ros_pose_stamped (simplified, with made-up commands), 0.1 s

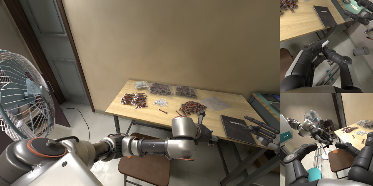R 633 -153 993, -23 97 7, 94 24 -26, 45, tips 0 -32 129, 23 102 129, 0 30 131, -23 102 130. L 587 -23 915, 67 -47 -58, -30 -88 37, 0, tips 0 0 140, 23 -4 146, 0 -12 149, -23 2 144. Base. Camera 121 54 1383, 67 49 -55, 59 -81 0
right_pose: {position: {x: 0.6330, y: -0.1532, z: 0.9926}, orientation: {x: -0.491, y: -0.473, z: -0.375, w: 0.628}}
right_gripper: {position: 0.0447}
right_thumb: {thumb_x: 0.0000, thumb_y: -0.0322, thumb_z: 0.1289}
right_index: {index_x: 0.0230, index_y: 0.1023, index_z: 0.1291}
right_middle: {middle_x: 0.0000, middle_y: 0.0302, middle_z: 0.1306}
right_ring: {ring_x: -0.0230, ring_y: 0.1018, ring_z: 0.1299}
left_pose: {position: {x: 0.5874, y: -0.0234, z: 0.9148}, orientation: {x: 0.887, y: -0.064, z: 0.392, w: 0.234}}
left_gripper: {position: 0.0000}
left_thumb: {thumb_x: 0.0000, thumb_y: 0.0001, thumb_z: 0.1402}
left_index: {index_x: 0.0230, index_y: -0.0039, index_z: 0.1462}
left_middle: {middle_x: 0.0000, middle_y: -0.0117, middle_z: 0.1487}
left_ring: {ring_x: -0.0230, ring_y: 0.0020, ring_z: 0.1436}
base: {forward: 0.0000, left: 0.0000, turn_left: 0.000}

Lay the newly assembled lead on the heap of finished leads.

right_pose: {position: {x: 0.6332, y: -0.1542, z: 0.9923}, orientation: {x: -0.491, y: -0.472, z: -0.375, w: 0.629}}
right_gripper: {position: 0.0451}
right_thumb: {thumb_x: 0.0000, thumb_y: -0.0326, thumb_z: 0.1287}
right_index: {index_x: 0.0230, index_y: 0.1030, index_z: 0.1286}
right_middle: {middle_x: 0.0000, middle_y: 0.0299, middle_z: 0.1304}
right_ring: {ring_x: -0.0230, ring_y: 0.1035, ring_z: 0.1283}
left_pose: {position: {x: 0.5878, y: -0.0243, z: 0.9145}, orientation: {x: 0.887, y: -0.064, z: 0.392, w: 0.234}}
left_thumb: {thumb_x: 0.0000, thumb_y: -0.0094, thumb_z: 0.1347}
left_index: {index_x: 0.0230, index_y: 0.0041, index_z: 0.1424}
left_middle: {middle_x: 0.0000, middle_y: 0.0063, middle_z: 0.1407}
left_ring: {ring_x: -0.0230, ring_y: 0.0048, ring_z: 0.1415}
base: {forward: -0.0053, left: 0.0137, turn_left: -0.031}
